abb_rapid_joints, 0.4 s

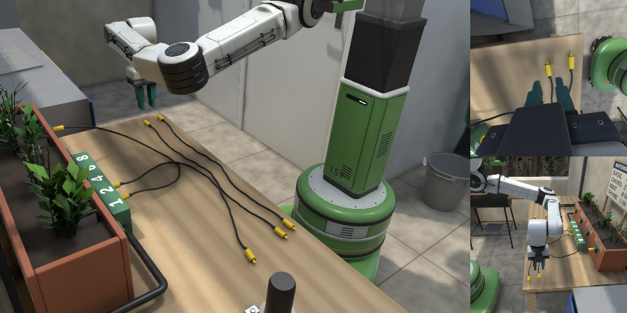R joints -9 73 93 103 -73 -91 -7, 634 -309 79, 0 0 -100, -100 -5 0, 27. Torso joints 437. Base. Camera 1109 761 613, -52 -67 -53, -80 59 5
MoveAbsJ [-8.9,72.9,92.5,102.9,-72.6,-91.3,-7.0], vmax, fine, tool0;
g_MoveTo 26.6;
Set_torso [437.1];
Set_base [0.0,0.0,0.0];

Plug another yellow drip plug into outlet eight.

MoveAbsJ [-9.2,68.8,96.7,99.7,-67.8,-87.3,-3.9], vmax, fine, tool0;
Set_base [-0.1,0.0,0.0];
